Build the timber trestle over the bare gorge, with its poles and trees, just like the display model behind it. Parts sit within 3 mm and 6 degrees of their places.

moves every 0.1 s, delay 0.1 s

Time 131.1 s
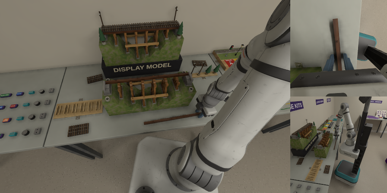C556 R582668328500600500517500402028e566522298 E510557

hold
hold
hold
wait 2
R500488499
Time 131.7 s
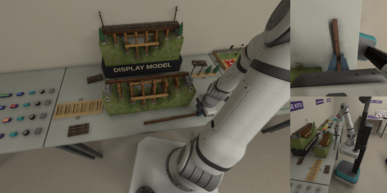C557 R582668328500600500517500402011e566522298 E510557

R500474499
R500456499
R499445501
R492438504
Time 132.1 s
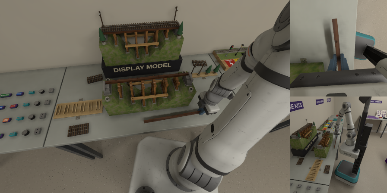C557 R582655328500600500517500402011e558515282 E510557

R484437507500500500500
R479439510
R476444512
R473453513500501501500
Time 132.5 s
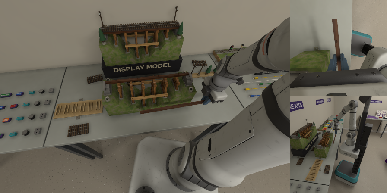C556 R576630331500600500517500401011e547511262 E510557

R470462515
R464473518500501501500
R458481522500501501500
R450487526500502501500
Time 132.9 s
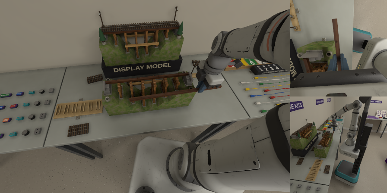C556 R562615338500600501516501401011e546511257 E510557

R446490528
R449497526500501501500
R457505521500501501500
R472511515
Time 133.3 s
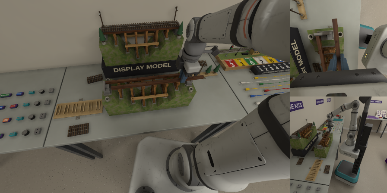C556 R544612347500600500514500401011e546512263 E510557

R485514508500501501500
R494510503
hold
hold
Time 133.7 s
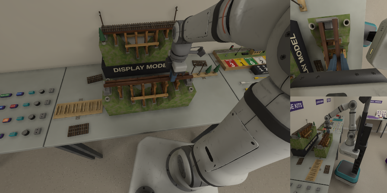C557 R536616351499600500513500401011e545512270 E510557

hold
hold
R500502501
R500504502
R500506503
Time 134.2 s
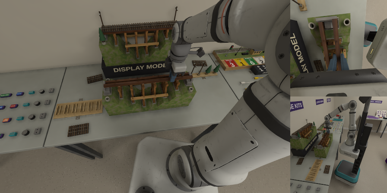C556 R536617352499600500513500401011e545512271 E510557

R500506502500499500500
R500505501
R500505500
R500506500
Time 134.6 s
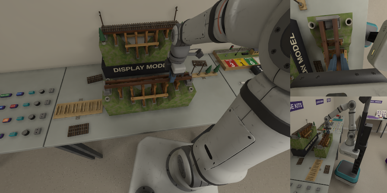C556 R536619353500600500514500401011e544512272 E510557

R500506500
R500506500
R500506500
R500506500
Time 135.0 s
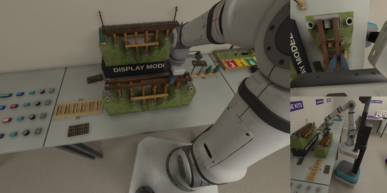C556 R536622352499600500513500401011e544513274 E510557

hold
hold
R500501500500500500513
R500500500
hold
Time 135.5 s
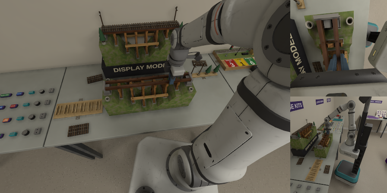C556 R536623352499600500514500401014e544513274 E510557

hold
hold
hold
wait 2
R499489500
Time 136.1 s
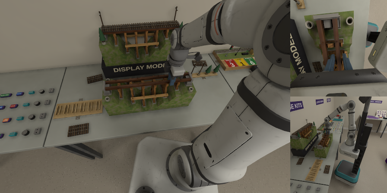C556 R536623352499600500514500401024e544513274 E510557

R498478501
R489473507
R478476515500499500540
R463482527499499500540
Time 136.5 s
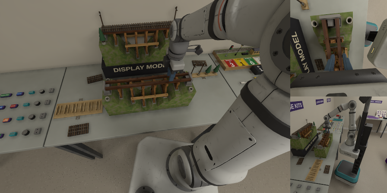C556 R531613356500600501514501401024e544512272 E510557

R453489534499499500540
R447496538500498500540
R446502538500498500540
R447509537500498500540
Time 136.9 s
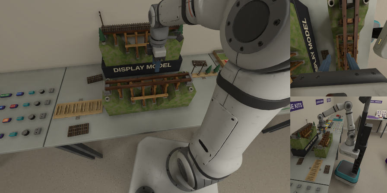C557 R513611368500600500516500401053e539515283 E510557

R448517537
R451527535501499501500
R456534531501499501500
R468539523
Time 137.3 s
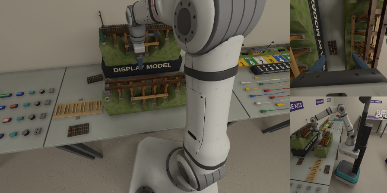C557 R491621384500600500518500402088e526525305 E510557

R480544516
R491552508
R497557503
R500554500500499500500
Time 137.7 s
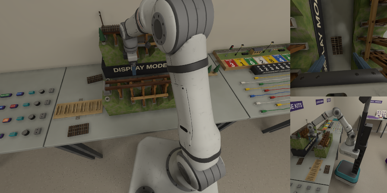C557 R485641388500600500518500402088e519534316 E510557

R501546500
R500533500
R500521500
R500510499
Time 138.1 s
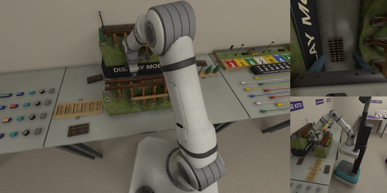C557 R485656388500600500519500402088e517539321 E510557

hold
R500500500
hold
R500502500
R499513500
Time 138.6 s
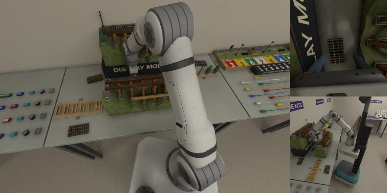C557 R485657388500600500519500402088e516540322 E510557

R499524500500500501500
R499528500
R500523500
R500513499
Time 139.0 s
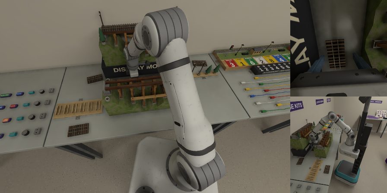C557 R485666388499600500519500402088e515543325 E510557

hold
R500500500
R500499500501500500462
hold
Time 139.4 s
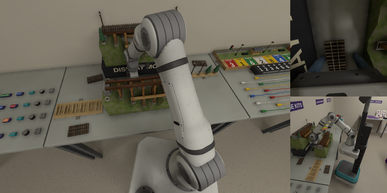C557 R485668388499600500519500402085e514545326 E510557

hold
hold
hold
hold
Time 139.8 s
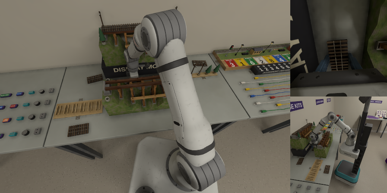C557 R485668388499600501519501402058e514544326 E510557

hold
hold
R500489500500500500490
R500475500
R500457500
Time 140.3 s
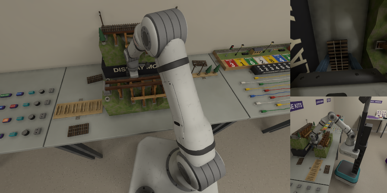C557 R485664388499600501519501402058e515542324 E510557

R500445498
R502437493
R504436488499501500500
R505436484
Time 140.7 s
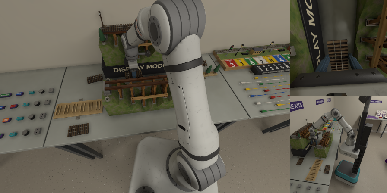C556 R485640386499600501518501402058e520531313 E510557

R505438482
R505444481
R505452480500501499500
R506464476
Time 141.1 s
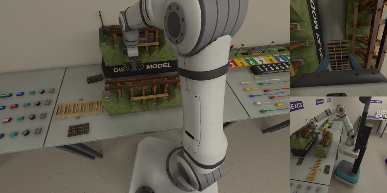C556 R487616378499600501517501402058e526522300 E510557

R507474471500502500500
R510486462499502500500
R513496455499502500500
R513504454500502499500
